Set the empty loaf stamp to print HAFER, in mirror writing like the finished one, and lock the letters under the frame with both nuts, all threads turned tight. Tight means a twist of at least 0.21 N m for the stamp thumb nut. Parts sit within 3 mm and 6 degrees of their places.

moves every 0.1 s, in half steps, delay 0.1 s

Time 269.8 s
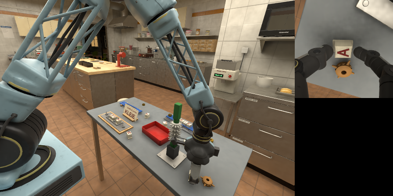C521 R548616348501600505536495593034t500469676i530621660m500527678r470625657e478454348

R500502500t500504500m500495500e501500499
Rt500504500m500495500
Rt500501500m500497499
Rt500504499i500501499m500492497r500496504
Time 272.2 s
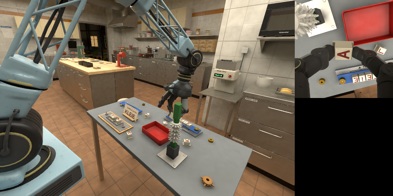C521 R531579406486599496448495585025t500474675i530601674m500522678r470595676e458446359

R397532564503434500500i500498501
R395532559506434497500
R394534555507436496500
R393536554507438496500
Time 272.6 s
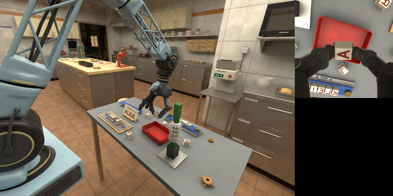C521 R512585417489599493417495556025t500474675i530600675m500522678r470595676e453444361

R391536552508438497500e465492510
R391532552510436499500e467494513
R391530552508436500500
R393530554506436500500
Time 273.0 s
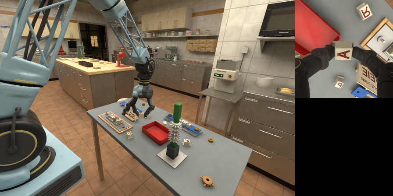C521 R489592428495600495401495513025t500474675i530600675m500522678r470595676e446443364

R394528555504434501500
R394526558504434501500
R394526558503434503500
R398526554501438501500
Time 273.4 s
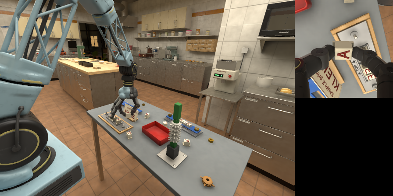C521 R467598440497600495406495466025t500474675i530600675m500522678r470595676e443444369

R408528550501444501500
R428526538503456503500
R453524524503472503500
R476516513501486501500
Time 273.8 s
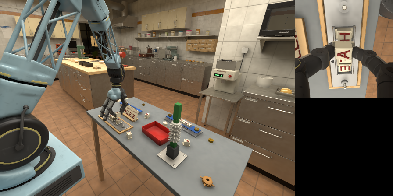C521 R450604449498600495425495434025t500474675i530600675m500522678r470595676e442447377

hold
R499502501
hold
hold
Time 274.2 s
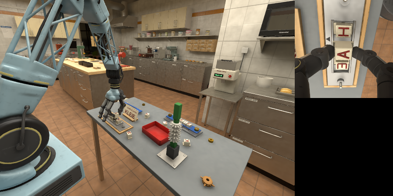C521 R448605450498600495428495431025t500474675i530600675m500522678r470595676e442448379

R499510499
R500522497501500499500
R501530499
R500530500
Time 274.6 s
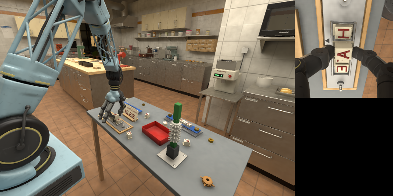C521 R448609450498600496428496431025t500474675i530600675m500522678r470595676e443449381

R500526500
R500520500
R500512500
R500508500
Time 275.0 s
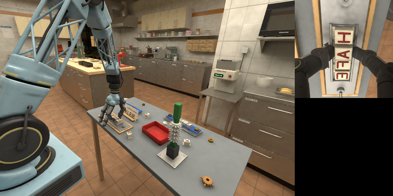C521 R448613450498600496428496431025t500474675i530600675m500522678r470595676e444451384

R501506499
hold
hold
hold
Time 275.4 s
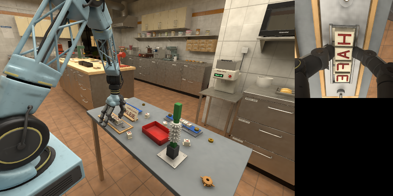C521 R448614450498600496428496431025t500474675i530600675m500522678r470595676e444452385

R500500500t500505499m500493498
Rt500501500m500499500
Rt500499500m500501500
hold
R500496500t500499500m500501500
R500494500t500499500
R500486500t500495500i500502499m500505500r500502499
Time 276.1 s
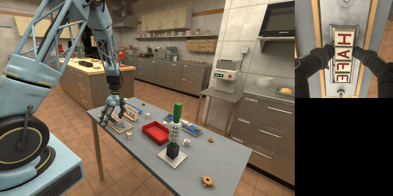C521 R448614450498600496428496431029t500472676i530600675m500524678r470595676e444452384

R500478500500498500500t500491500i500513492m500510500r500515492
R503468497500496500500t500490500i500515490m500511500r500520489
R506460492499492499500t500494500i500515490r500520488e484480473
R520450472494474494500i500514490r500515489e480474463
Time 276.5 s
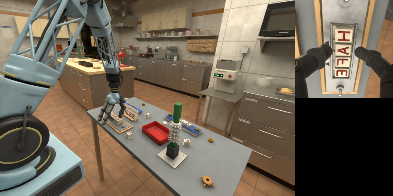C521 R448610450498600496429496430043t500465676i530609669m500532678r470607670e443450381

R533446453489454489500i500511492r500510492e479472453
R547458436484440484500i500507494r500507494e480474455
R551476429484432482500
R549490425487430479500i500502498
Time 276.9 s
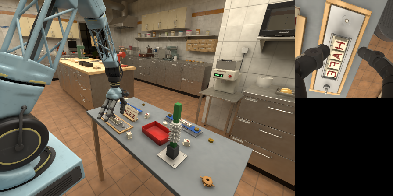C521 R454600441507599490451495413050t500463676i530623659m500536678r470623659e439444372

R549498422492430477500i500504496
R551504421494430475500
R551508424496434476500
R542512435499444479500
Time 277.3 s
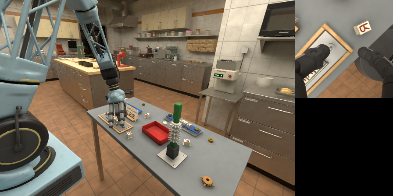C521 R465599426527596493498493400050t500463676i530622660m500536678r470624658e434439363

R535516448500454483500i500503497e472490483
R524522459501464487500e476496499
R514524472501476490500e494502508
R506522483501488496500e506504514
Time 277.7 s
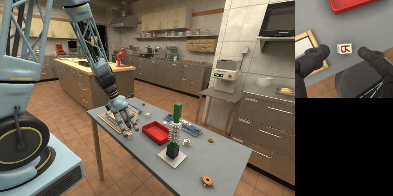C521 R474603414540592506534491406050t500463676i530621660m500536678r470624657e429437359

R503514494i500503497e506504511
hold
hold
Ri500503497
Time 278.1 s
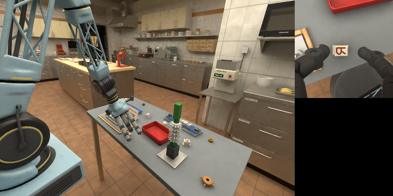C521 R474605413541591508537491407050t500463676i530620661m500536678r470624657e429438361

R500508500499498499500t500503500i500505496m500497500
R497528500500498497500t500505500m500495500
R494546500t500505500m500495500
R497550500t500505500m500495500
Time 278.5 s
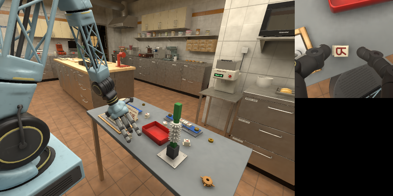C521 R474610413542591508537491408043t500466676i530622659m500532678r470624657e431440367

R499542499t500505500m500495500
R499530499t500505500m500495500
R499520499t500505500m500495500
Rt500505500m500495500
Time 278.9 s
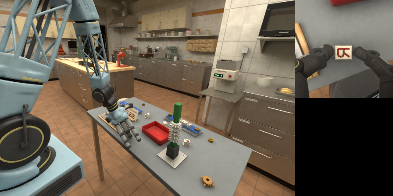C521 R474617413541591508537491408033t500471676i530623659m500527678r470624657e435443373

Rt500505500m500495500
Rt500505500m500495500
Rt500502499m500495498
Rt500505498i500498501m500490496r500497503
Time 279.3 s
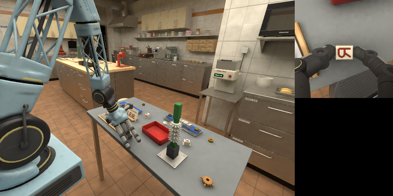C521 R474617413542591508537491408027t500474676i530623659m500524679r470624657e435444375

Rt500509496i500494505m500484494r500493506
R499494501i500491507m500486495r500491508
R497476503t500510497i500493505r500492506
R493460510500506500500i500495504m500486495r500491506
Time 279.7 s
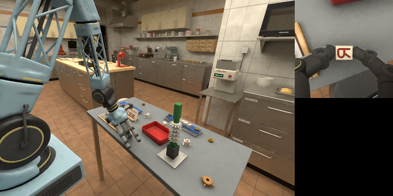C521 R473617413541591508537491408025t500475675i530613667m500523678r470618663e435444374

R486454523500514500500i500498501r500494505e487482462
R479456533500520500500e501488467
R475456537500524500500e507492476
R460458554500536500500i500496502r500499500e503502503
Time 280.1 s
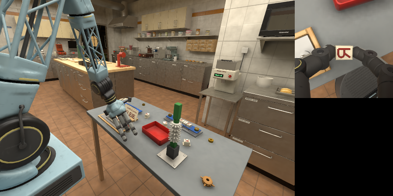C521 R470607418542590504527491404025t500475676i530608670m500523678r470608670e432440367

R443466576500548500500i500494503r500496502
R432478593499558501500i500494504r500495503
R429488596499560501500i500494503r500494503
R429496596500562500500
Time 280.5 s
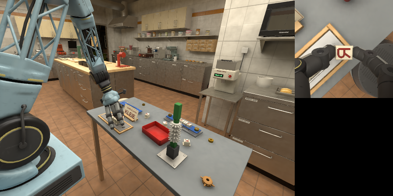C521 R458601433541591488492491401025t500475676i530603673m500523678r470604672e433442372

R431502595500562500500i500498501r500496502
R431504595500560500500i500497501r500495502
R435508593500560500500
R441512585500554500500
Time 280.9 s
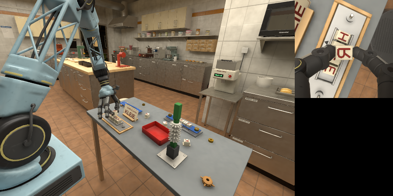C521 R444601452532590472451490414025t500475676i530598675m500523678r470598675e433452391

R449516574501548499500i500497501r500497501
R465518550503534500500
R479520530501520501500
R493516513
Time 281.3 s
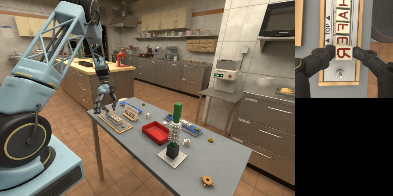C521 R434604465522590463427491433025t500475676i530595676m500523678r470595676e433463405

hold
hold
hold
hold
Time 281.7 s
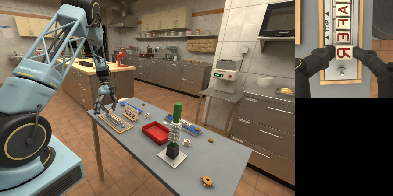C521 R433605466521591463426490434025t500475676i530595676m500523678r470594676e433465407

hold
R500510497501498499500
R499522496501496499500
R499530496
R500530500
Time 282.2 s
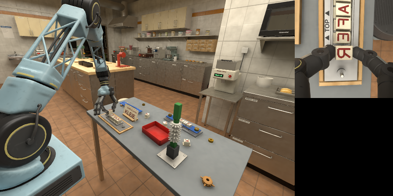C521 R433608466522591464427491433025t500475676i530595676m500523678r470594676e433466408

R500526500
R499520499
R500514497
R501510499
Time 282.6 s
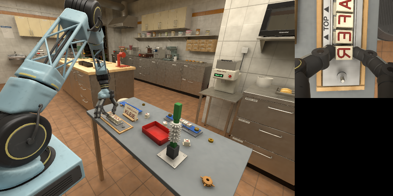C521 R433613466522591464427491433025t500475676i530595676m500523678r470594676e433468410

hold
hold
hold
R500500500t500506499m500491498
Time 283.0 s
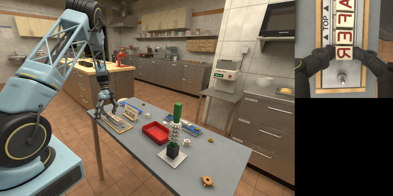C521 R433614466522591464427491433025t500475676i530595676m500523678r470594676e433469411

Rt500489505i500499501m500505502r500499501
Rt500461508i500497502m500526507r500497502
Rt500442503i500496502m500551505r500496502
Rt500444496m500553500
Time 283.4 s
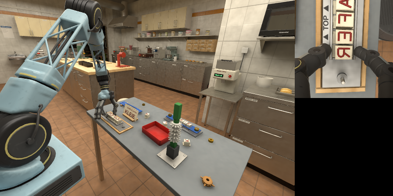C521 R433614466522591464427492433056t500458682i530593677m500537683r470593677e433469411

Rt500461492m500542494
Rm500523494
Rm500513496
hold
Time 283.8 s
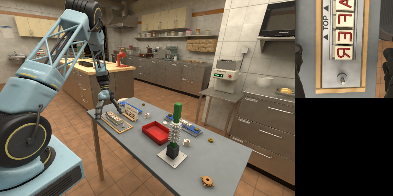C521 R433615466522591464427491433152t500411677i530591678m500587679r470591678e433469411

R500492500500504500500t500501499i500496500m500498499r500496500
R501478501500512500500t500505500i500493500m500493500r500493500
R501470504503530500500t500508500i500490500m500490500r500490500
R503474508504552501500t500510500i500490500m500490500r500490500
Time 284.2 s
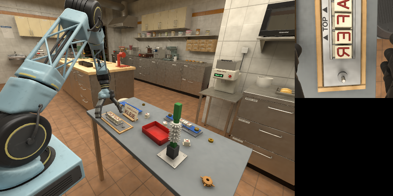C521 R433611466519591463420492440145t500414676i530584679m500583679r470583678e434468410

R506482511507570501500t500510500i500490500m500489500r500490500
R508488514507578501500t500508499i500489499m500490499r500490499
R507486516510580501500t500507499i500490499m500490499r500489499
R507482518510582501500t500506500i500490500m500490500r500489500
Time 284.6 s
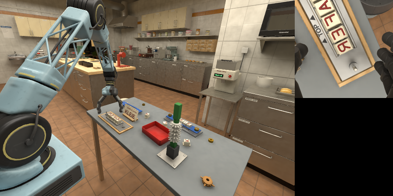C521 R433608468501593463402493481124t500423676i530571678m500571678r470572678e437467408

R510476521510582499500t500507500i500490500m500489500r500489500
R510470524510582496500t500508499i500489500m500489500r500489500
R511468525510580496500t500509500i500488500m500488500r500489500
R511468525511580494500t500509500i500488500m500488500r500489500e486470469
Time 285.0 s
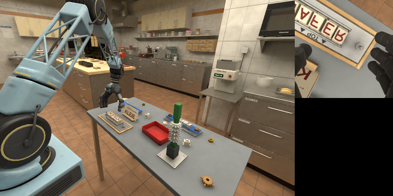C521 R435602474482596476411495545101t500433676i530557678m500556678r470557678e439462402

R517470531510580493500t500509500i500489500m500495500r500495500
R518474535507580490500t500510500i500495500m500495500r500495500
R528478542506580489500t500510500i500496500m500496500r500495500
R531482548506580489500t500510500
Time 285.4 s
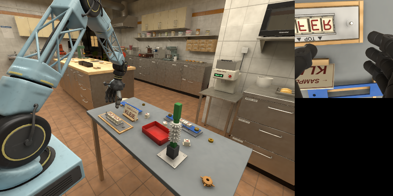C521 R438597481479597491444496583086t500441676i530548678m500550678r470551678e436458398

R535484552504578487500t500499500i500499500m500499500r500499500
R541490555501578487500t500503500i500497500m500497500r500497500
R545496559501578487500i500499500m500499500r500499500
R548498562499578487500t500504500
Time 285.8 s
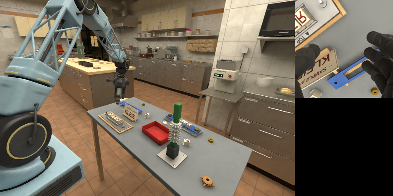C521 R447595492486599503498497600078t500445676i530546678m500547678r470547678e431458399

R551502565496576487500t500505500
R552510566496576487500t500502500i500499500m500499500r500499500
R551522562494570489500t500506499i500497500m500497500r500497500e465554564
R542534554496560490500t500502500i500501500m500501500r500500501
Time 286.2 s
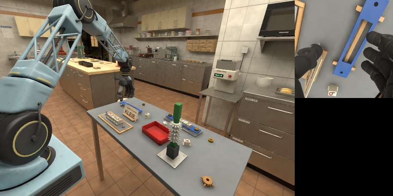C521 R459596507498600504556498583072t500450676i530545678m500545678r470546678e423468412

R530542541496544493500i500501500m500501500r500501500
R518540521499524496500
R508528506500510497500
R500514500
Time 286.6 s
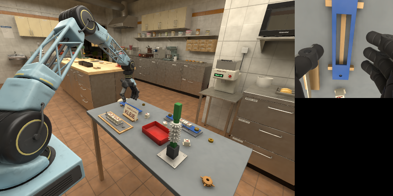C521 R463603513501600502572498569071t500451676i530546678m500546678r470547678e421476420

hold
hold
hold
R497524503t500504500i500497500m500497500r500496500
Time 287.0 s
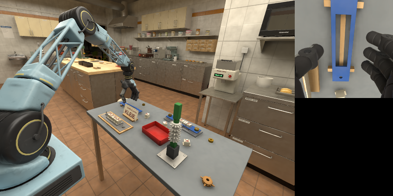C521 R463604513502600502572497569072t500451676i530546678m500546678r470547678e420476420

R493548504500498500500t500505500i500495500m500495500r500495500
R494560503t500505500r500495500
R499552499t500505500i500495500m500495500r500495500
R501536499t500505500i500495500m500495500r500495500
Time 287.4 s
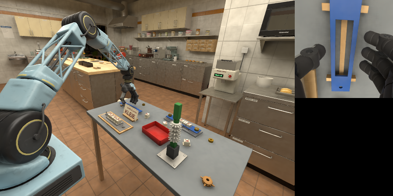C521 R462613513502600502572497569063t500455676i530542678m500542678r470542678e421480423

R500524500t500505500i500495500m500495500r500495500
R500512500t500505500i500495500m500495500r500495500
Rt500505500i500495500m500495500r500495500
Rt500506500i500495500m500495500r500495500
